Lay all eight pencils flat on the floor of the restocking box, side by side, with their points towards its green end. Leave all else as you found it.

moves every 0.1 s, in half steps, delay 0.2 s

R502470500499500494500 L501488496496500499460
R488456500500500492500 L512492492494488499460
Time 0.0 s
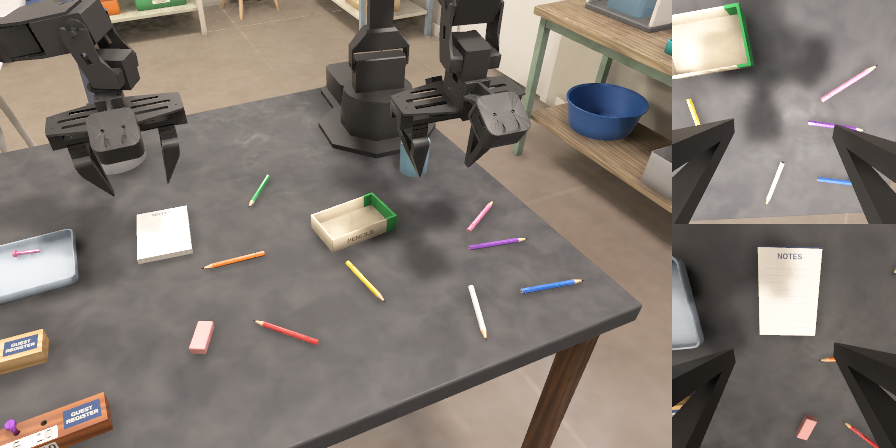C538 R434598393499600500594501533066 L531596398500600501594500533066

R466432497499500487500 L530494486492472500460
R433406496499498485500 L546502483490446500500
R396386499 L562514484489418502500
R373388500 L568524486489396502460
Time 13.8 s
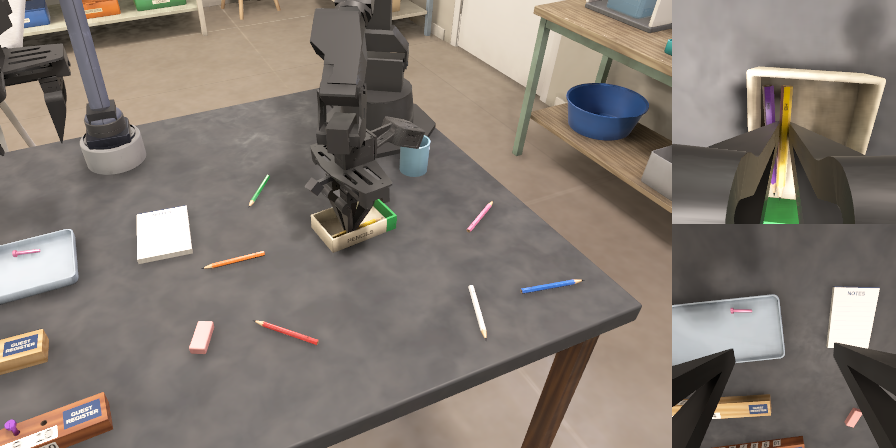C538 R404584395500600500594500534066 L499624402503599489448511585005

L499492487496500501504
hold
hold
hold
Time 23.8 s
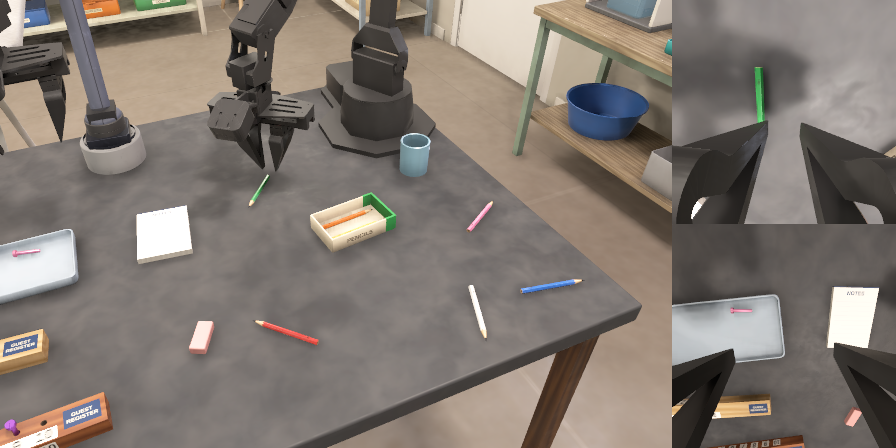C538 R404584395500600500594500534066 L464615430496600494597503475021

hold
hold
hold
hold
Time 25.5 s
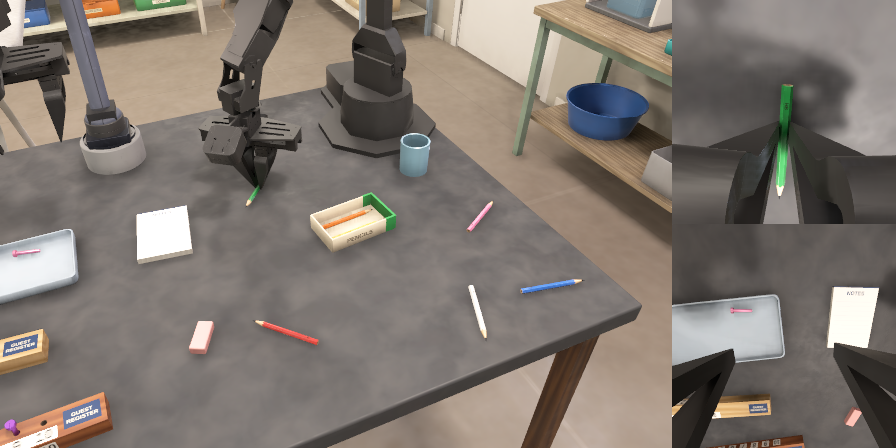C538 R404584395500600500594500534066 L460625433494600494598504479005

L503432484497468505500
L519406469496434509500
L535398450495404513500
L557416440497382514500
L569438435500370512500
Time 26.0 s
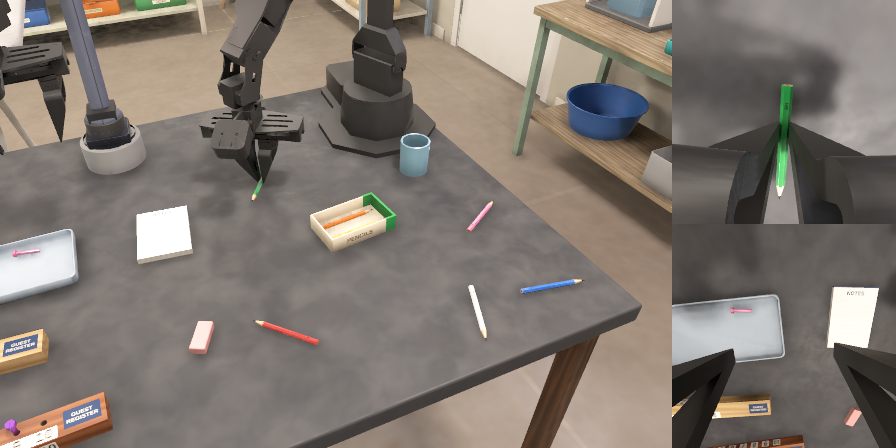C538 R404584395500600500594500534066 L462619432496600494600504500005

L571458433500366512500
L569470433500364512500
L568482436500362510500
L570492439502362509500
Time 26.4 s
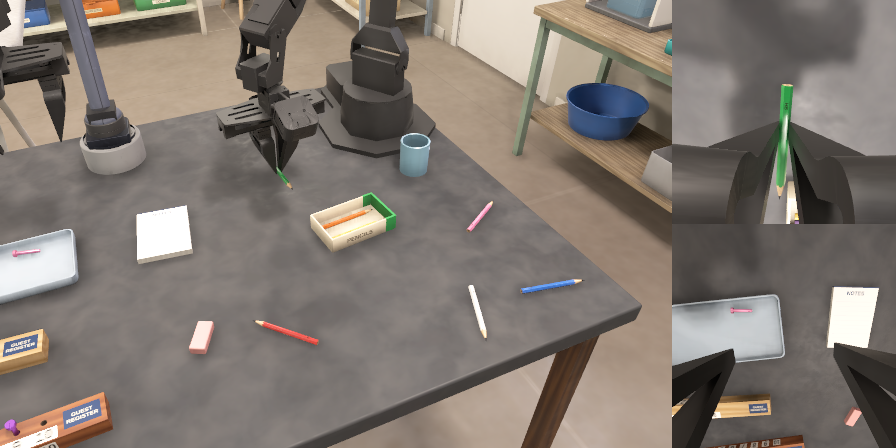C538 R404584395500600500594500534066 L472613424496600494581507558005

L574500440502362509500
L578504438505366507500
L581504435502374509500
L577506434498390508500
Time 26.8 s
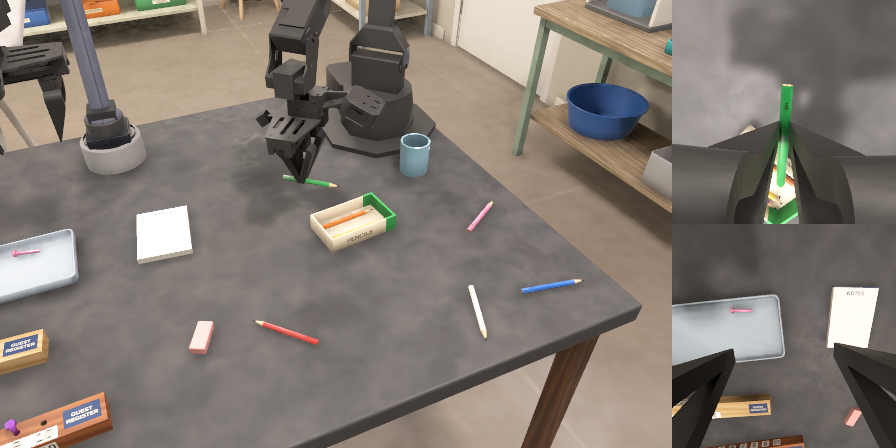C538 R404584395500600500594500534066 L483612416498600493518507598005

L563514443499418506500
L542520456497448504500
L524520474498474502500
L510514490500488500500
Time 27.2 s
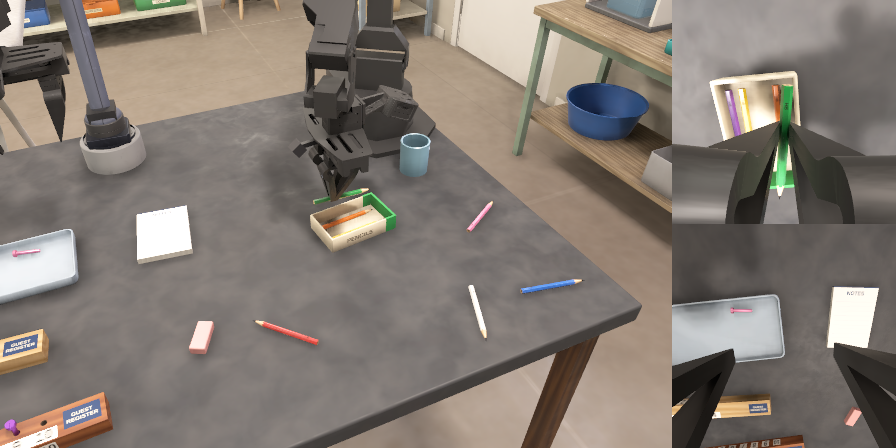C538 R404583395500600500594500534066 L495614408499600494456505590005

L505506495
hold
hold
hold
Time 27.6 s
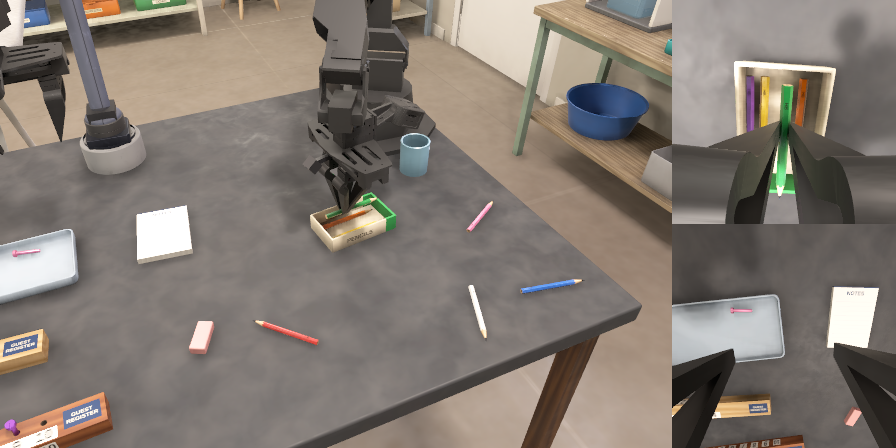C538 R404583395500600500594500534066 L498617405499600494446504584005

L499512496505500503500
L497526493509502506500
L496532489509502506500
L496528489
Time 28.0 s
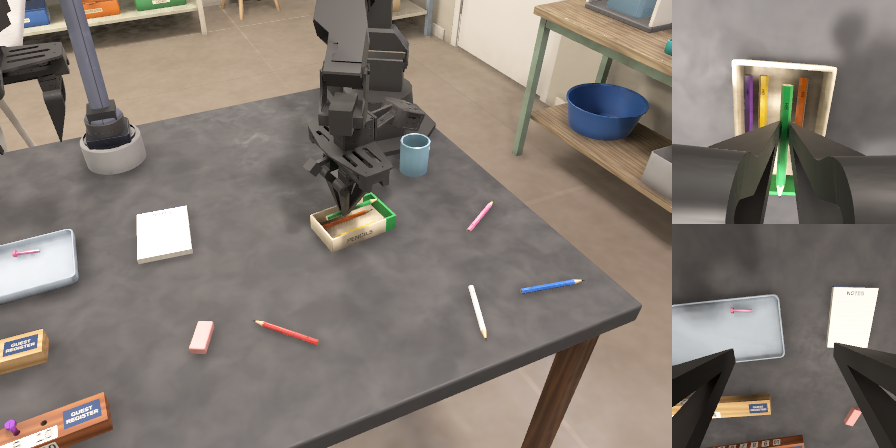C538 R404583395500600500594500534066 L498619406499600496446502584005

L495520497
L493512505500498502500
L490502510498498502500
L487494512496500501500
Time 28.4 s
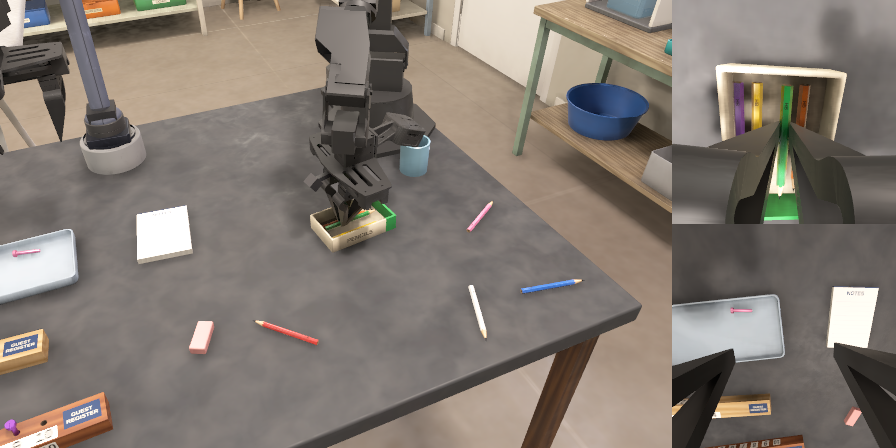C538 R404583395500600500594500534066 L497623405497600500447498585005

L488488508
L492484500493500503500
L495482497
hold
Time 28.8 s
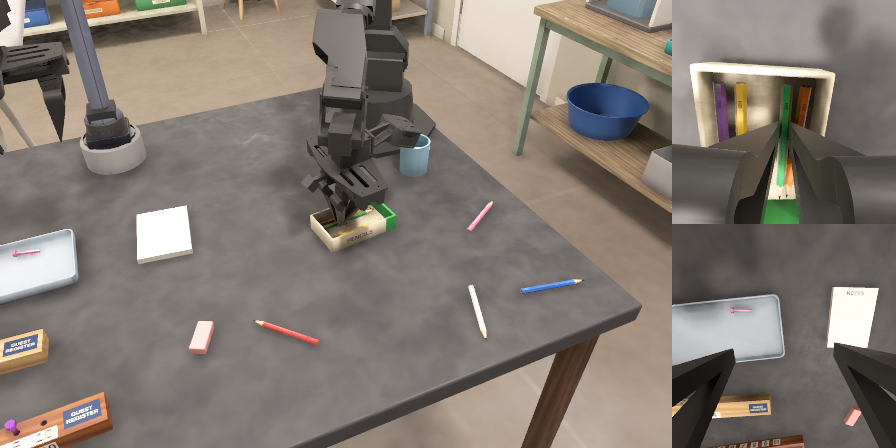C538 R404583395500600500594500534066 L496625408497600501447497585005

L497482495493500503510
L497482493494500501504
hold
hold
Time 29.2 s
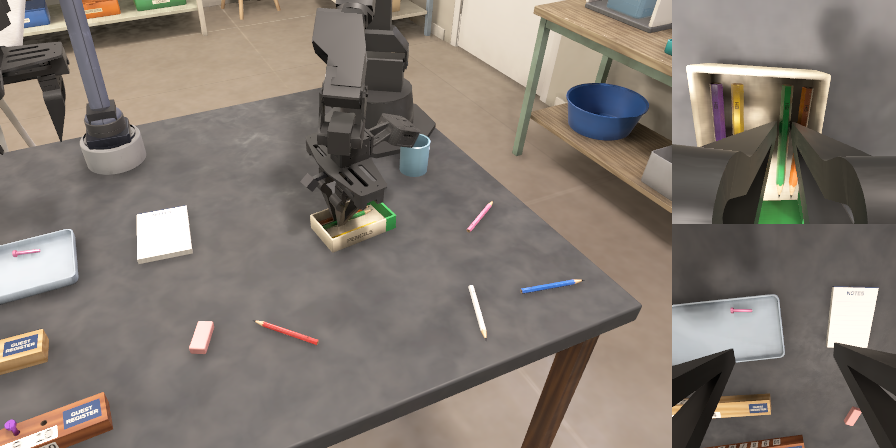C538 R404583395500600500594500534066 L496625408496600501446497584014

hold
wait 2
L498454489
L496428481492502500512
L486416450492516500500
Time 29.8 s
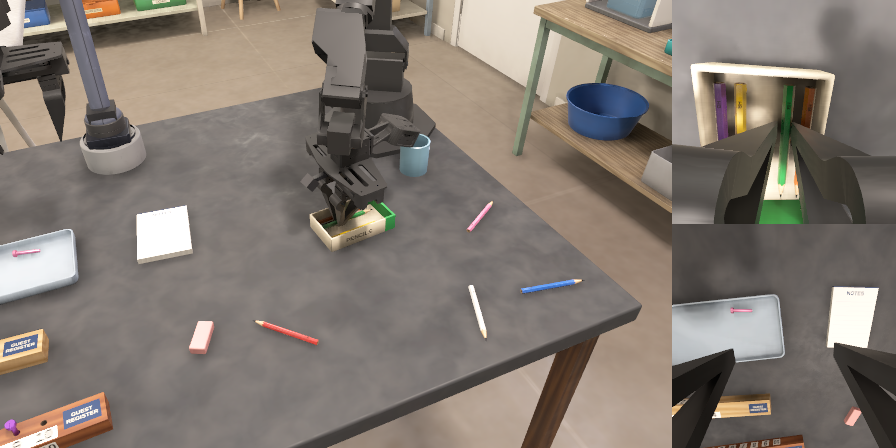C538 R404583395500600500594500534066 L496625408496600501446497584009

L473420415492536498500
L457438373491562496500
L444462346489582494500
L439478328489596494500
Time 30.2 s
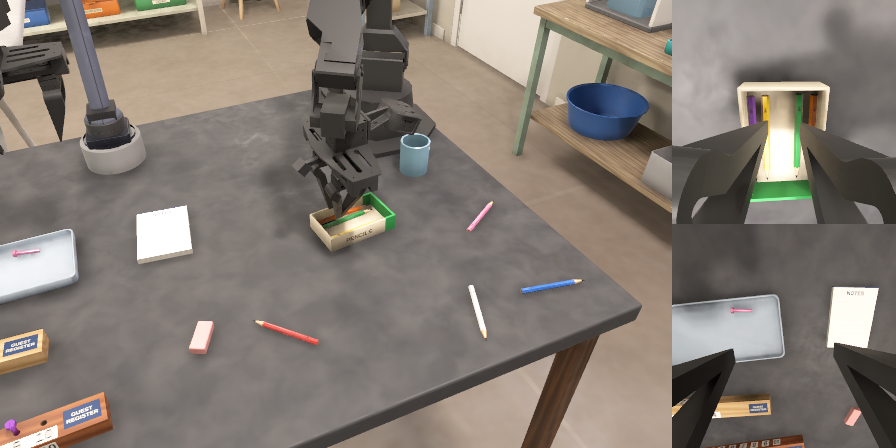C538 R404583395500600500594500534066 L493614399497600499460500592021

L438484324487600493500
L443490331489590496500
L446496346491576496500
L457510381492554498500
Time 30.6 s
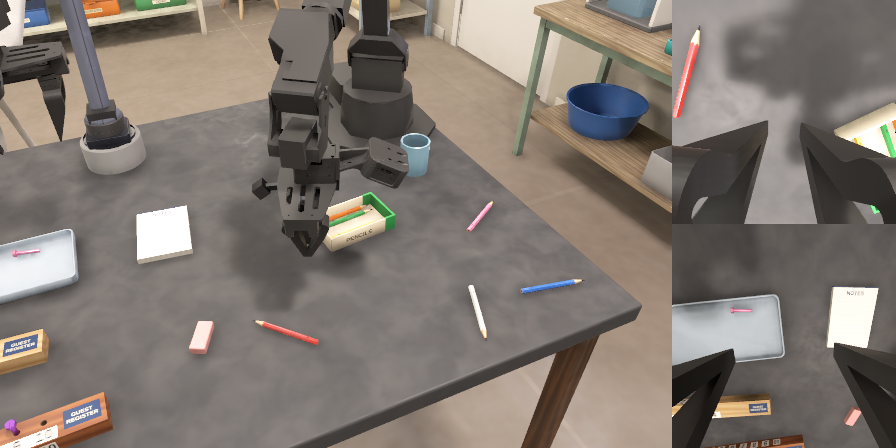C538 R404583395500600500594500534066 L486612376499600495506505600021

L468520418494532499500
L480516451
L487506473494506501500
hold
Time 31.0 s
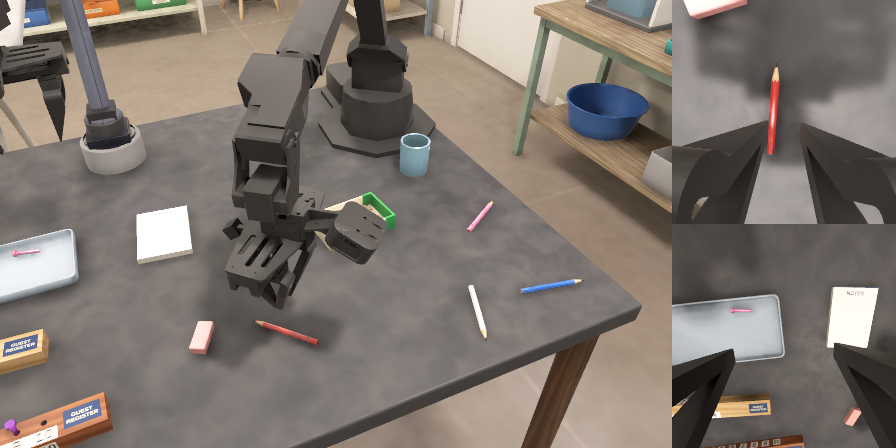C538 R404583395500600500594500534066 L479615359499600493534507594021

hold
L494488491496502501500
hold
hold
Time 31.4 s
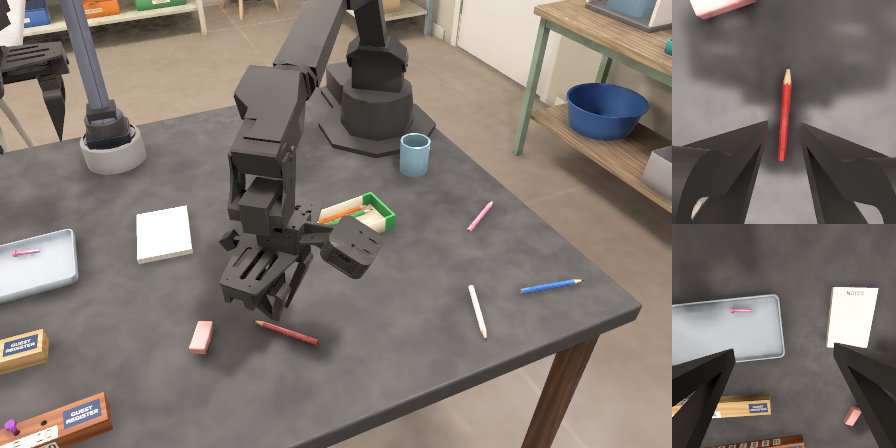C538 R404583395500600500594500534066 L479617357499600493535508593021

L513504488498500500500
L527522487
L534536485500500500500
L531542486
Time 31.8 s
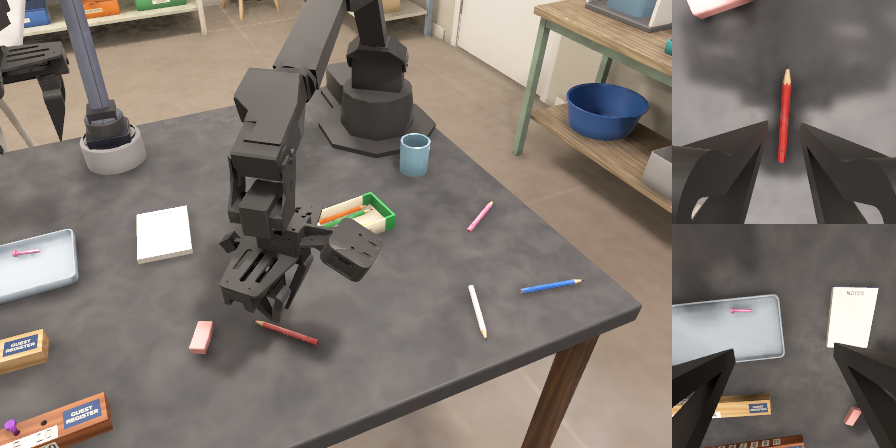C538 R404583395500600500594500534066 L479618357499600493536507593021

L520536492
L509522496
L505508497
hold
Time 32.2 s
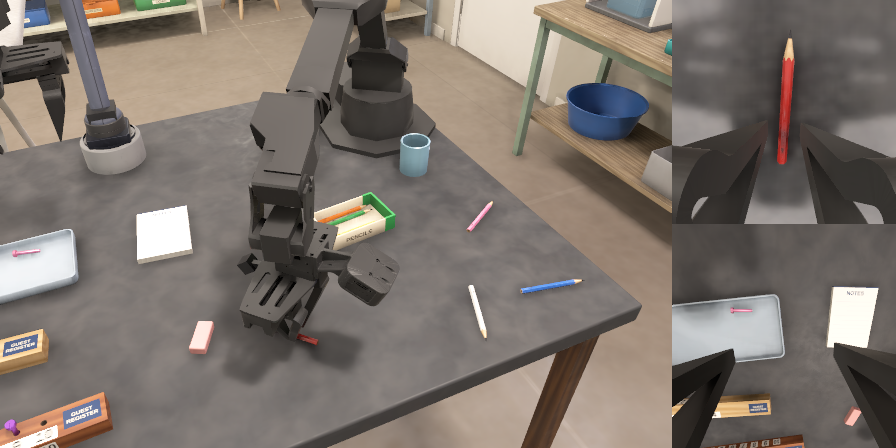C538 R404583395500600500594500534066 L483625356499600494536506593021

hold
L502496498498498500479
hold
hold
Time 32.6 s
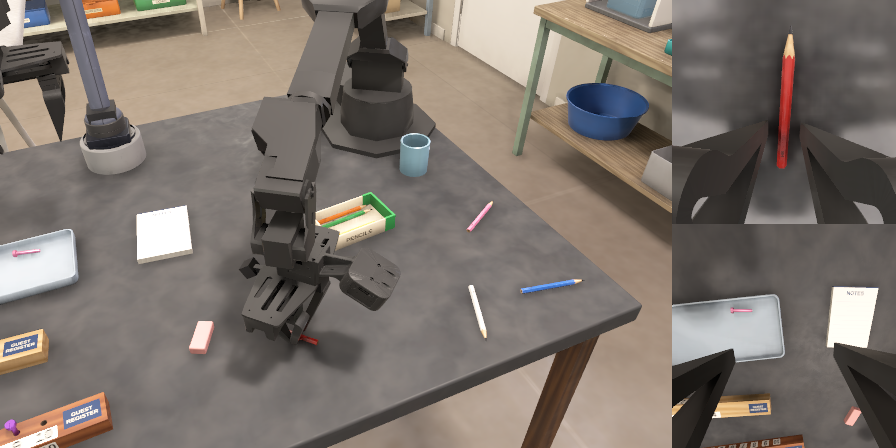C538 R404583395501600500594500534066 L483626356499600494536506593020

hold
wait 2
L503442496492510500500
L504394499488526500500
L517372526488558498500
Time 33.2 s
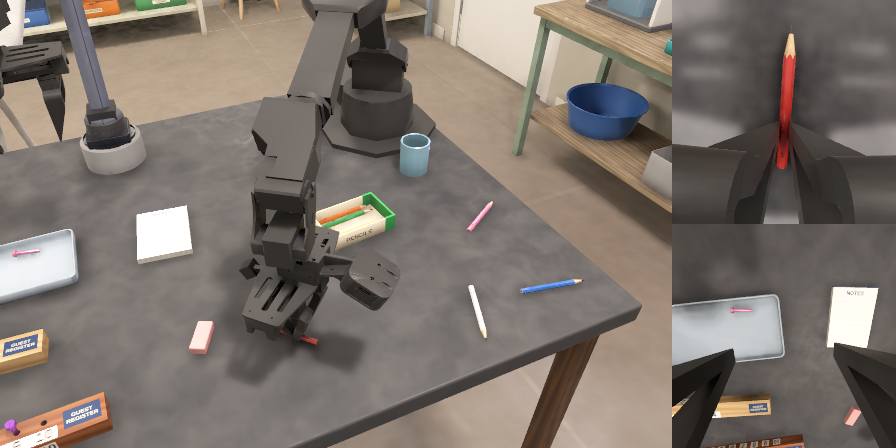C538 R404583395501600500594500534066 L483626355499600493535507593005

L529368557487586495500
L538400583489608492500
L540432594490620490500
L538456594488626489500
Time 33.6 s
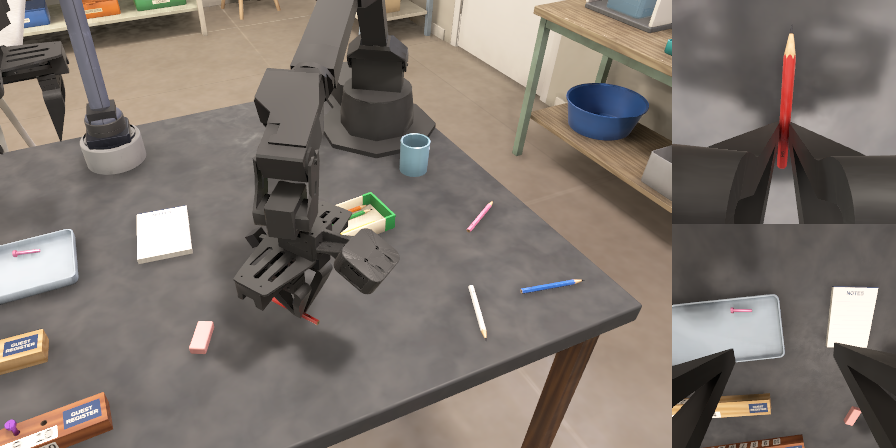C538 R404583395501600500594500534066 L485616359499600493559506580005

L536466593488628489500
L536472595488630489500
L535474597490630490500
L537478599490628490500
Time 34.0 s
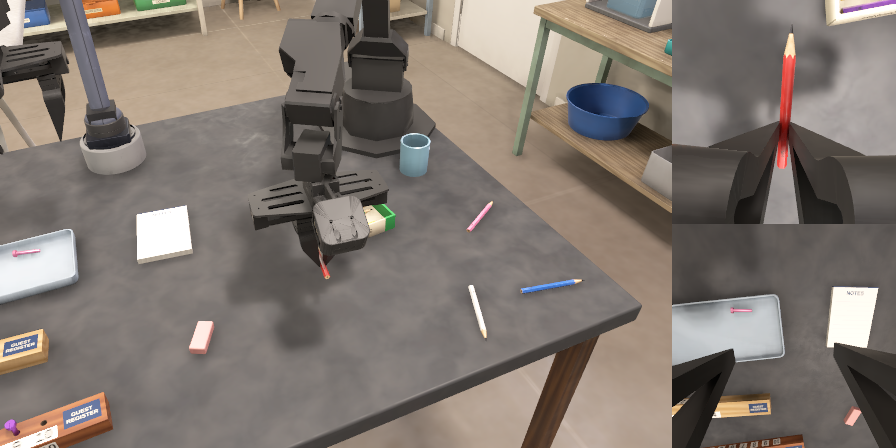C538 R404583395501600500594500534066 L491613375499600493597502523005

L538480602490626490500
L540488602491614492500
L539494598491598492500
L533504578493568494500
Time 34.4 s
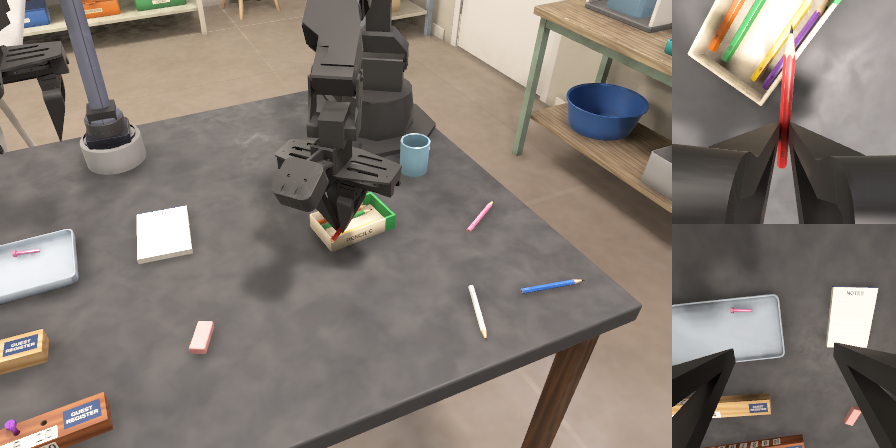C538 R404583395501600500594500534066 L497613391499600492587497451005

L522510553492542498500
L513508527
hold
hold
